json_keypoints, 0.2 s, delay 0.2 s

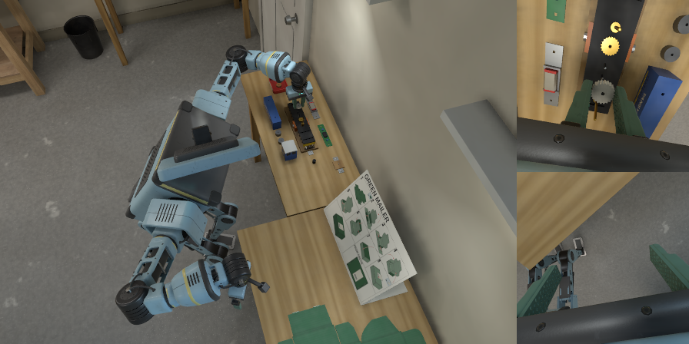R 349 -421 270, 0 0 -100, 0 -100 0, 110. L 401 501 122, 1 0 -100, -89 -45 -1, 27. Base. Camera 535 -773 1645, -14 50 -86, 98 20 -4
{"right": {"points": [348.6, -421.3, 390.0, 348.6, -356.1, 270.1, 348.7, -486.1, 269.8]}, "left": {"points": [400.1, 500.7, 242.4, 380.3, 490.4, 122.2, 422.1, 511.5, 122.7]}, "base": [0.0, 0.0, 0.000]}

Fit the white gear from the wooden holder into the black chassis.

{"right": {"points": [349.4, -421.3, 389.7, 349.2, -356.2, 269.8, 349.3, -486.2, 269.6]}, "left": {"points": [396.8, 504.1, 204.8, 388.9, 500.0, 84.7, 406.7, 509.0, 84.9]}, "base": [0.0, 0.1, 0.000]}
